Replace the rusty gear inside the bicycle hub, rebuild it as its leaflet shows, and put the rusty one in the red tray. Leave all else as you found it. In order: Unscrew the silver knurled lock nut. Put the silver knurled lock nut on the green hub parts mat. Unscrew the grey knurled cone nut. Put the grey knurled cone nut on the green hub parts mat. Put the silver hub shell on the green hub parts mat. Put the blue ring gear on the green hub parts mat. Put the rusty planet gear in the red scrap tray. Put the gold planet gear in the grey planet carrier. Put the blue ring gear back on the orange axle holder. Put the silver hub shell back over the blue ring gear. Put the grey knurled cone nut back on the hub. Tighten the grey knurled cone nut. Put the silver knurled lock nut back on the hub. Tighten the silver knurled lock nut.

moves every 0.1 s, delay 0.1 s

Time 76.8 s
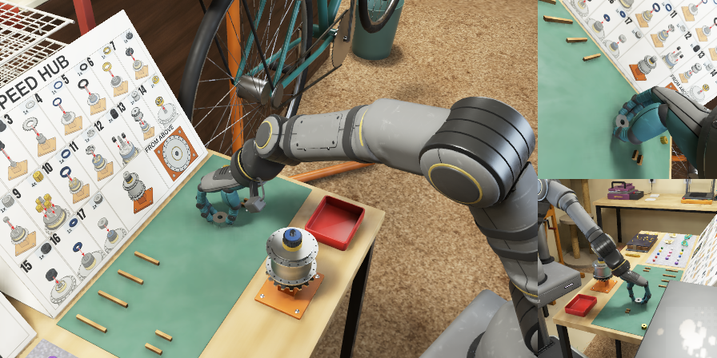C543 R484680420500600500408500540021t512522605i521555605m505555606e555595362

Rt500498500i500502500m500502500
Rt500498500i500503500m500503500
Rt500495500i500506500m500507500
Rt500495500i500506500
hold
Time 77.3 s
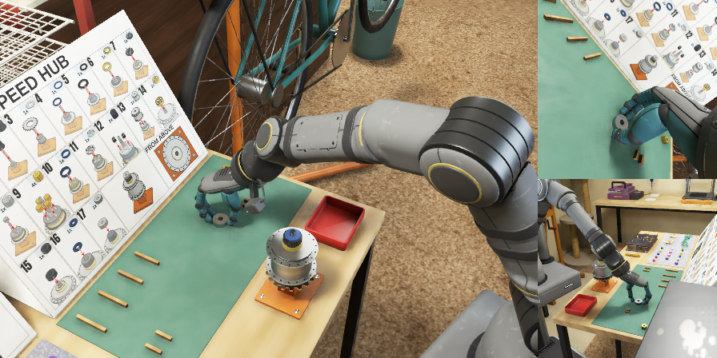C543 R484681420500600500408500540029t512518605i521559605m505560606e555595362

hold
hold
R501491501i499501500
R502481499
R507466493t501500500
R515456484
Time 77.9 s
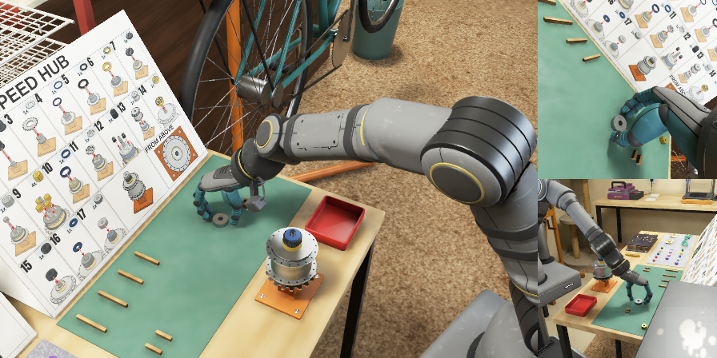C543 R484677420500600500408500540035t512515605i520563605m505563606e557594360

R523451474
R529452467
R529461468499501500500
R526471472499504499500
R520482480499513499500
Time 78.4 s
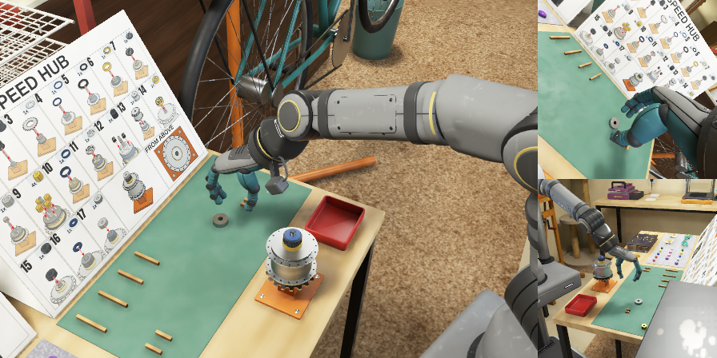C543 R493659409499600500409499541035t513516605i520563605m505563606e579585356

R514488486499523499500
R510491488500534499500
R510490489500542500500
R510488488501549500500
R513487487501556501500
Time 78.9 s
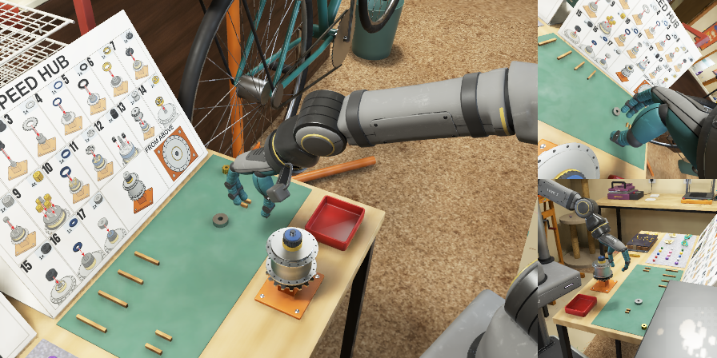C543 R499655402501600499431501572035t513516605i520563605m505563606e589584359

R514486485501561500500
R515487484501565500500
R516487483501566499500
R516489482500566499500e458509474
R517490481500565499500
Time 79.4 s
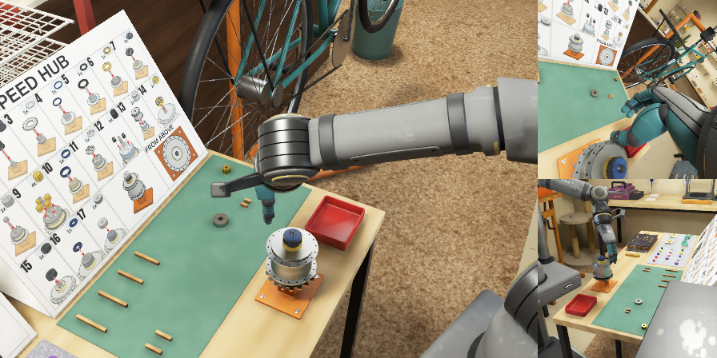C543 R504649396499600500509500600035t513516605i520563605m505563606e578585353

R517491480500565499500
R517493480500564499500
R515497482499558499500
R512502485499548499500
R508510491499533499500
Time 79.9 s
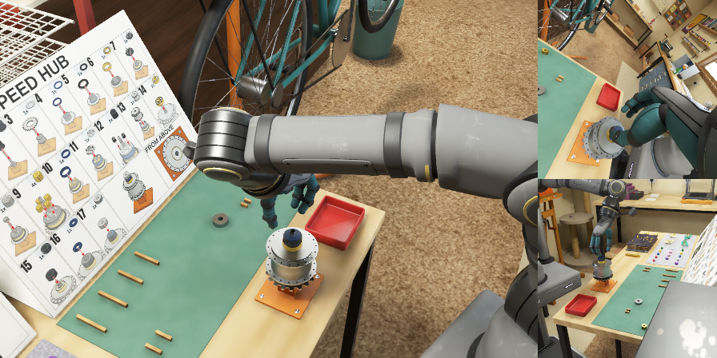C543 R510646388499600501578500562035t513515605i520563605m505563606e566589347

R504517496499519500500
R501520499499509500500
R500518500499503500500t500504500i500496500m500496500
R500512501t500505500i500495500m500494500
Rt500505500i500495500
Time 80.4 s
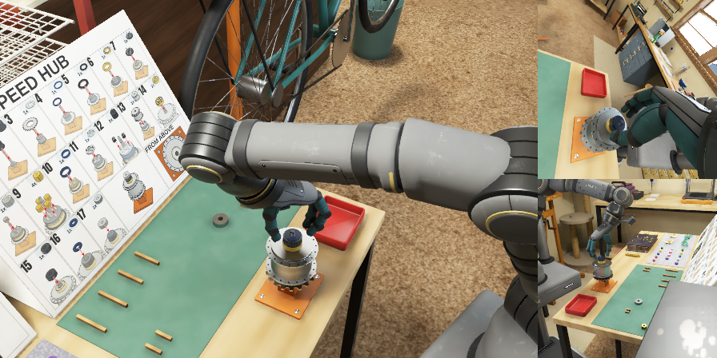C543 R512652386500600500594500535032t513517605i520562605m505562606e560592346

R501502501t500505500i500495500m500494500
Rt500505500i500495500m500494500
Ri500494500m500494500
R500500501t499500500i500494500m500499499
Rt500507498i500497499m500496498
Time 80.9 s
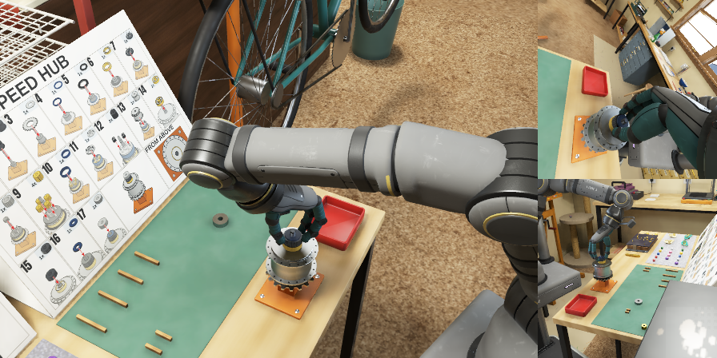C543 R512653386500600500593500536021t513521605i520554606m505555606e560592346

Rt501518494i499493497m500491496
Rt503527489i498488495m499487494
Rt503526490i498487495m499486494
R501500501500489500500t502526490
R501499501500473500500i498486495m500486494
R501499501500453500500
R501499501500437500500
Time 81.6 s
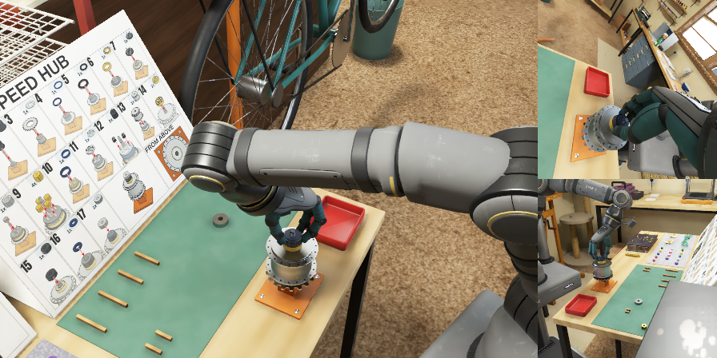C543 R512654386500600500587500550018t514524604i520554605m505553605e565590346

R500499501500428500500
R500499501500423500500
R500499501500422500500
R500499501499422500500e572502556
R500499501499422500500
